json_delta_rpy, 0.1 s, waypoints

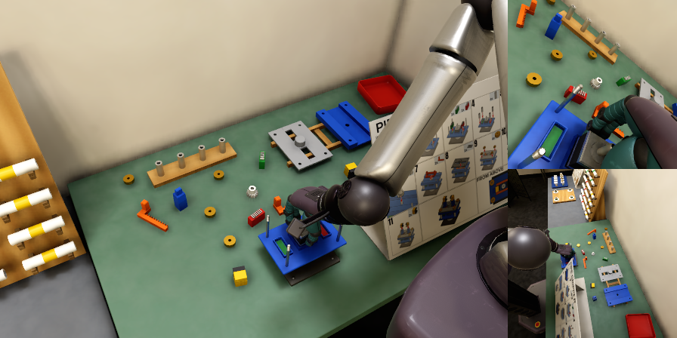R 405 35 73, 0 2 -100, 99 -17 0, 30, tips 14 20 124, 23 65 125, 6 65 124, -10 43 56, -22 42 51. Camera 64 433 807, 53 -43 -73, -63 -78 0

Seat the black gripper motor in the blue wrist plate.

{"arm": {"position": {"x": -0.7, "y": 0.3, "z": 1.2}, "rotation": {"roll": 0.1, "pitch": 0.4, "yaw": 0.0}, "grip": 0.17, "thumb": {"thumb_x": 4.0, "thumb_y": 30.0, "thumb_z": -9.0}, "index": {"index_x": -1.6, "index_y": -14.0, "index_z": -4.1}, "middle": {"middle_x": 0.0, "middle_y": -11.0, "middle_z": -3.0}, "ring": {"ring_x": -0.1, "ring_y": 0.3, "ring_z": -0.1}, "little": {"little_x": 0.8, "little_y": -1.0, "little_z": 0.9}}}
